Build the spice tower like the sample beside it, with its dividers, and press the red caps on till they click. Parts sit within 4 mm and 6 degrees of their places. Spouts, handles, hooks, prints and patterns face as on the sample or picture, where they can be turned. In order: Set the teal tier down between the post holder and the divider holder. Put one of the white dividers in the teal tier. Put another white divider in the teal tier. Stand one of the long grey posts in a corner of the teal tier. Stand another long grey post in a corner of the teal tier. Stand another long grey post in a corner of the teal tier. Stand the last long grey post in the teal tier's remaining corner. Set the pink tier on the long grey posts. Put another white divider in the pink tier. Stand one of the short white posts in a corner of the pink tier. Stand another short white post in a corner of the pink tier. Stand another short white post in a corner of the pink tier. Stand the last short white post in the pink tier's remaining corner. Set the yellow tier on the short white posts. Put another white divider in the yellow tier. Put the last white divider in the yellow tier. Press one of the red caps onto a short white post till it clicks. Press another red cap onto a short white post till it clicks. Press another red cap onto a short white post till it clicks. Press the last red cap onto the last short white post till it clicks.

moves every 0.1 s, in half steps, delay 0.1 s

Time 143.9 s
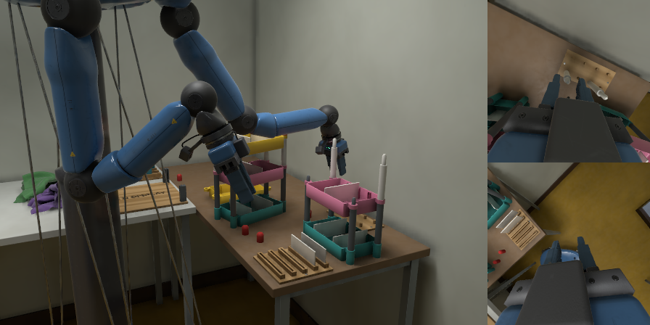C515 R504579469543590495488500401034e414572479 L589618637524595519562500421034e500559597

L498542500
L498536500
L500526500
L500512500
L500502500
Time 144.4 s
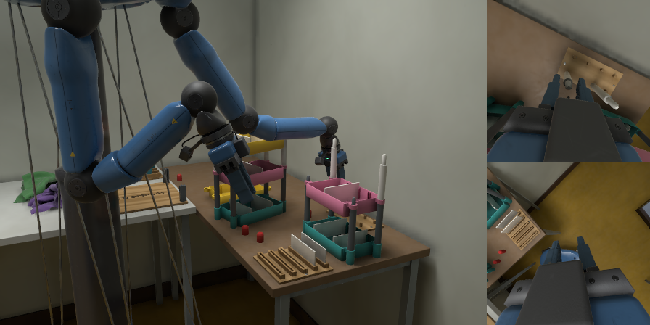C515 R504579469543590495488500401034e414572479 L589627637524595519562500421034e501558597

hold
L500500500500500500466
hold
hold
hold
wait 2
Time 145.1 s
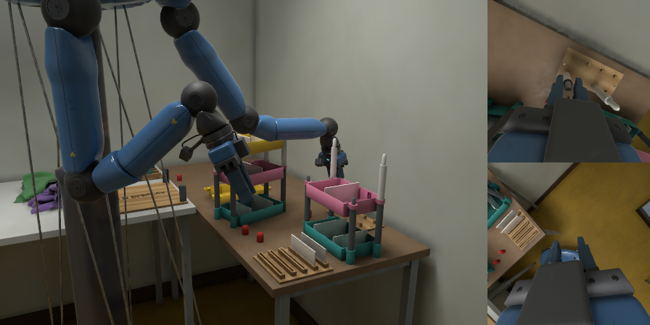C515 R504579469543590495488500401034e414572479 L589628637524595519562500421011e501558597

hold
hold
L498496500
L498486500
L500472498
L502450494
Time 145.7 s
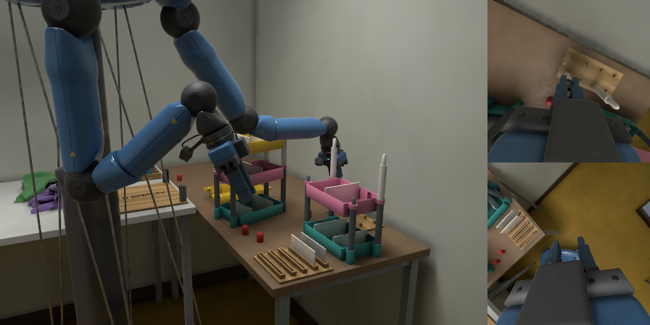C515 R504579469543590495488500401034e414572479 L589625637524595519562500421010e501559597

L503432486498504502500
L506422470496512504500
L511418453496518506500
L512418443498520506500
L512418439498520504500
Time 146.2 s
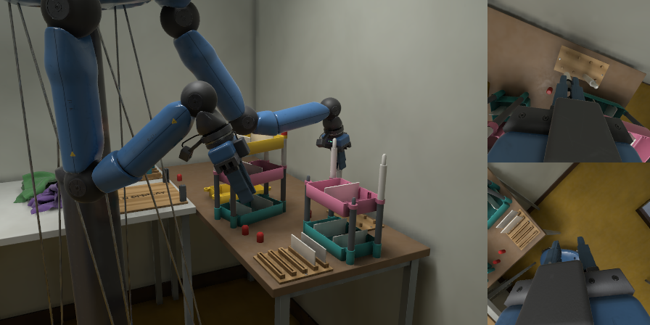C515 R504579469543590495488500401034e414572479 L591606629523596515554500416010e502558594

L510422433496522502500
L507428425498524500500
L507436419500524498500
L507442415502524496500
L504450412502524494500
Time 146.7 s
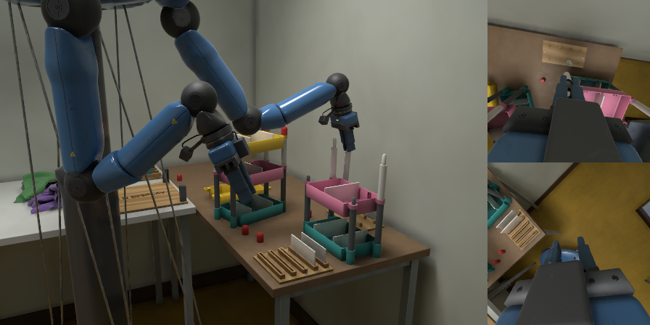C515 R504579469543590495488500401034e414572479 L593585609526596509534500406010e504558588

L502456408501526492500
L498462404501526492500
L494468402502526494500
L488476403500528496500
L484480401500528498500
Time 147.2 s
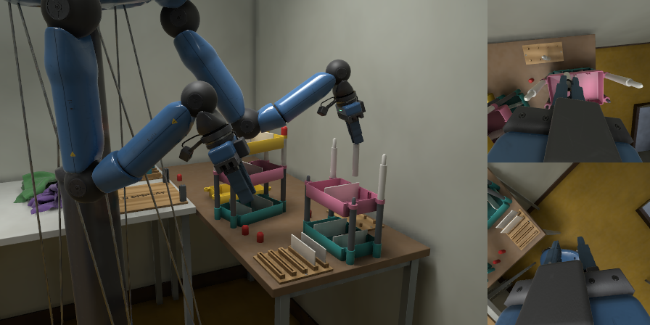C515 R504579469543590495488500401034e414572479 L592575582534594503510500400010e502560579

L480488399500526500500
L478492399500526502500
L474496401500528504500
L472498402500528504500
L472500410498524504500
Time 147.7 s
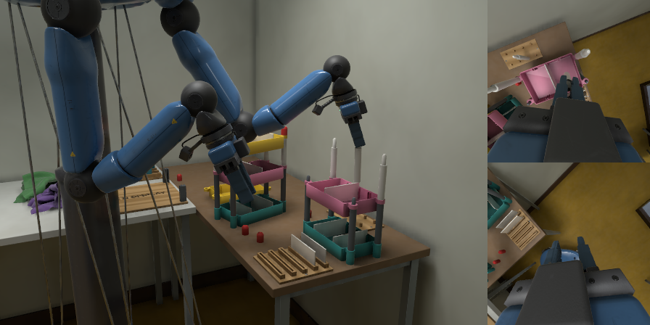C515 R504579469543590495488500401034e414572479 L585572554533594495483501401010e500560569

L477502423498520504500
L485510451500514502500
L492516476500508500500
L497512492
hold
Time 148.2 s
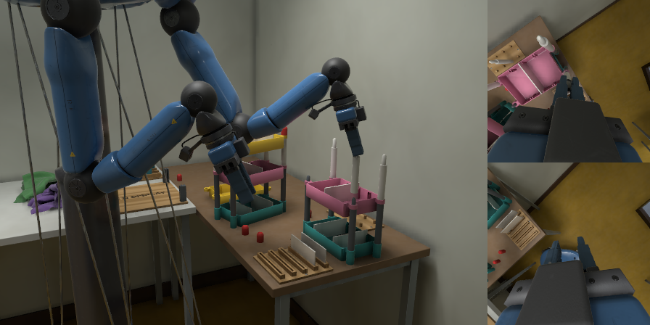C515 R504579468543590495488500401034e414572479 L580575539530595491470500405010e498561566

hold
hold
L500506502
L500514504
L500518504
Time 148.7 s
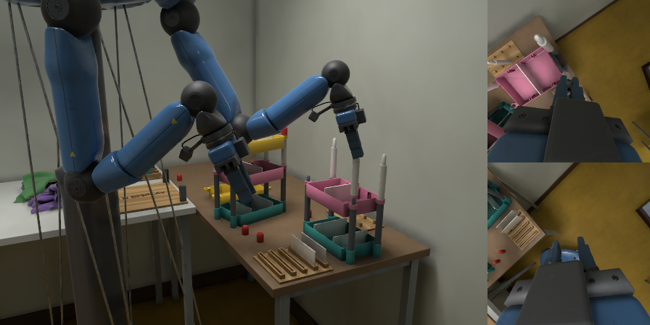C515 R504579469543590495488500401034e414572479 L581576540530595491470500405010e497561566

L500518502
L500520500
L500524500
L498528500
L498536500
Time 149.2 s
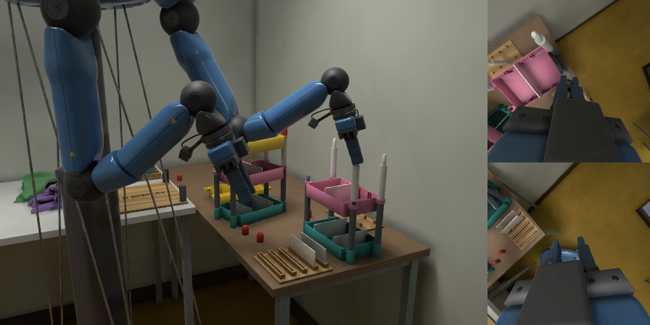C515 R504579469543590495488500401034e414572479 L581581540531595490470500405010e495562567

L500538502
L502534502
L500532502
L500530502500500504500
L502518502
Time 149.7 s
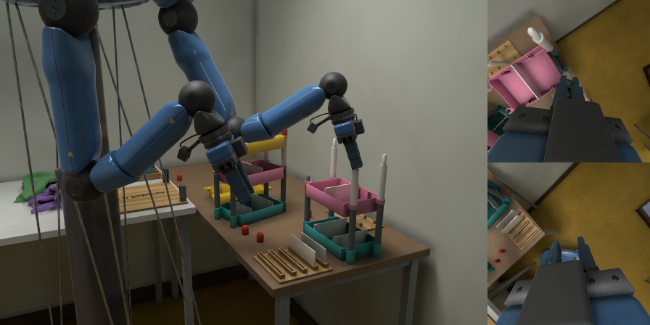C515 R503579469544590495488500401034e414572479 L580583540531594490470500405010e494563567

L502506502
L502502500
L500502500
hold
hold
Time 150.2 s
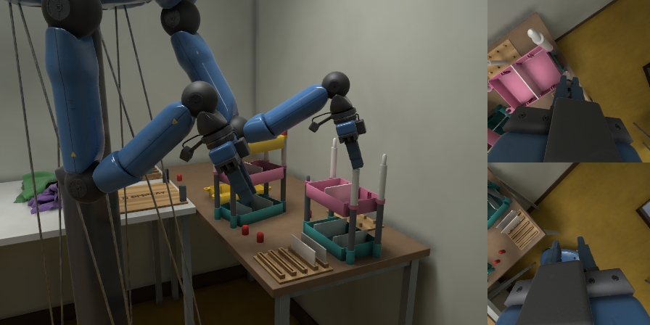C515 R504579469543590495488500401034e414573479 L581583540530595490470500405010e495563567

L498502500500500502524
L500502500500500502500
hold
hold
hold
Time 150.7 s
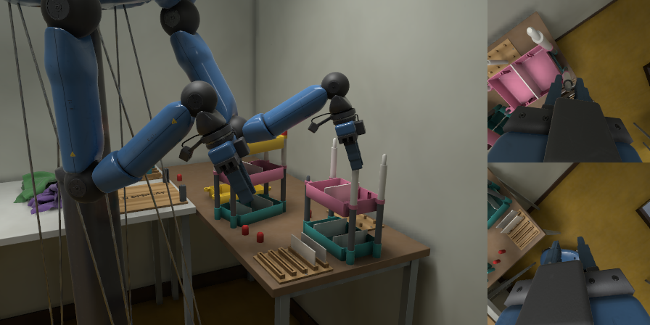C515 R504579469543590495488500401034e414572479 L581583540529595490470500405034e495563567

hold
L498492500
L500480500
L502464506
L505450514500502500500
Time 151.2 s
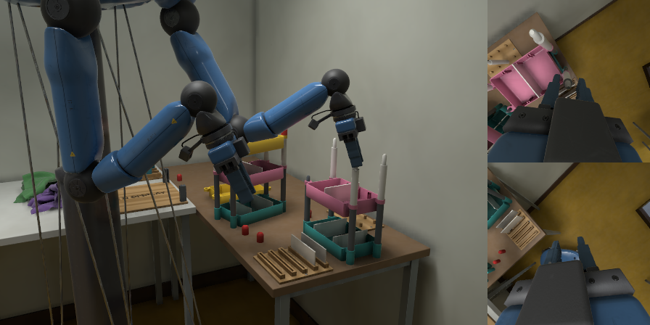C515 R504579469543590495488500401034e414572479 L581579540529595490470500405034e497562567

L512454533500506500500
L524474559500510498500
L531494578498512496500
L534506588498514496500
L534514590498516496500
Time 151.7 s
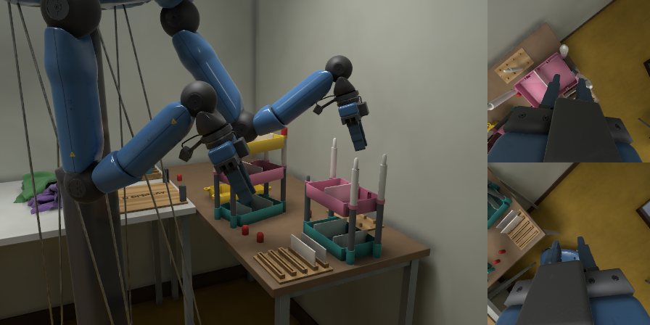C515 R504579469543590495488500401034e414572479 L588573557530594486460499408034e502559573

L534514590498514496500
L534514588498514494500
L534514588498514494500
L534514590498514494500
L532518588498516494500
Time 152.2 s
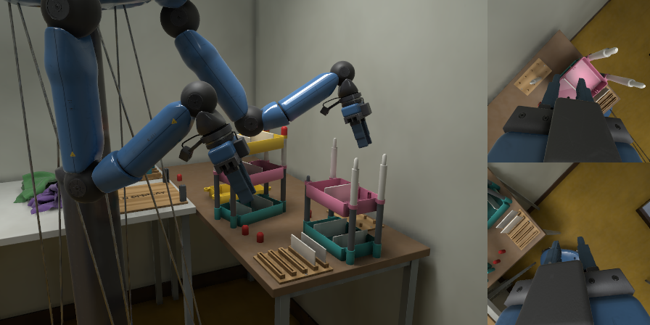C515 R504579469543590495488500401034e414572479 L598577582532592479448499415034e507556586

L528526586498516494500
L523538583498514494500
L517554575498514494500
L508566564498514494500
L497576552496512494500
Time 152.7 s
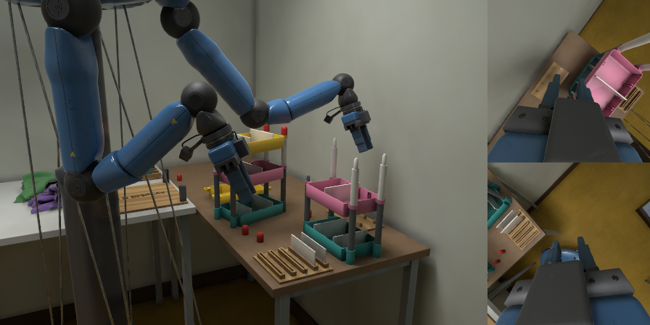C515 R504579469543590495488500401034e414572479 L604590604533590471435499424034e510553597

L490586539496510494500
L486588529498510494500
L483582523498508494500
L485566517498506496500
L491544513498504498500
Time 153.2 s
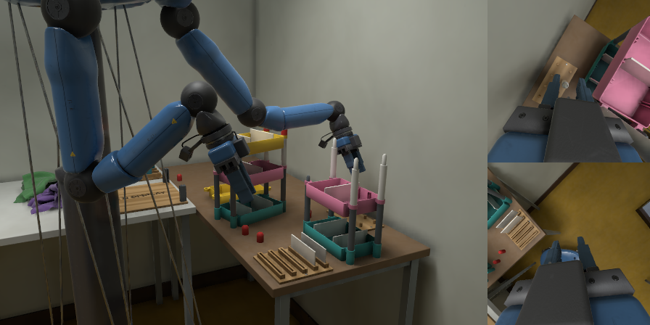C515 R504579469543590495488500401034e414572479 L600613612534587465429499430034e507553601

L496522506500502498500
L498508502
hold
hold
L498510498
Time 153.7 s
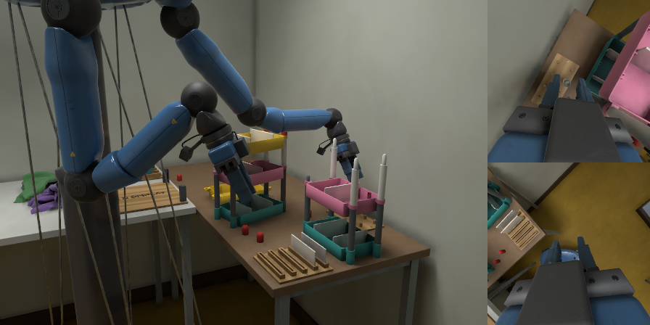C515 R504579469543590495488500401034e414572479 L600616613534587464428500431034e507553602

L498524496
L498536496
L500542498500502498500
L500538500
L500526502
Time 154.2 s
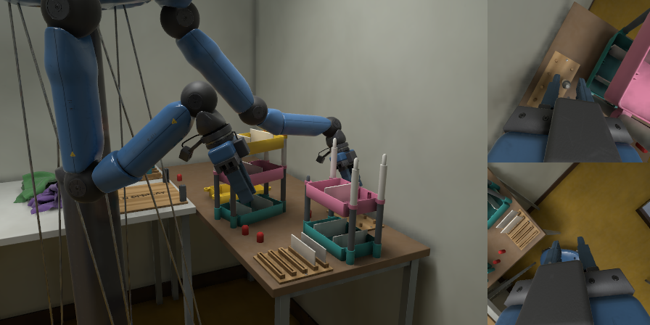C515 R504579469543590495488500401034e414572479 L599625612534587464427500431034e509551603

L500512500
hold
hold
L498498500500500500466
hold
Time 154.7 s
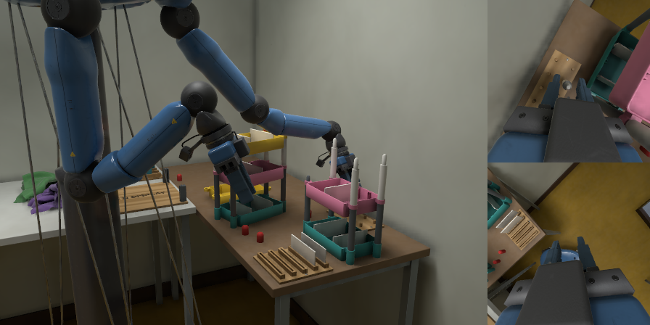C515 R504579469543590495488500401034e414572479 L599627612535587464427500431034e510551603

hold
hold
L500500500
hold
hold
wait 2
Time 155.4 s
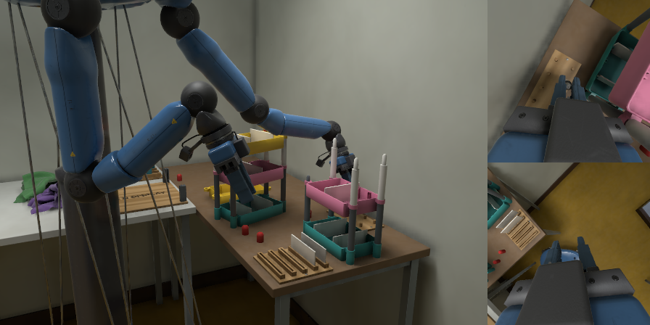C515 R504579469543590495488500401034e414572479 L599627612535587464427500431011e510551603

hold
L500498500
L500486500
L500472500
L504454500498498500500
L510434501498494498500
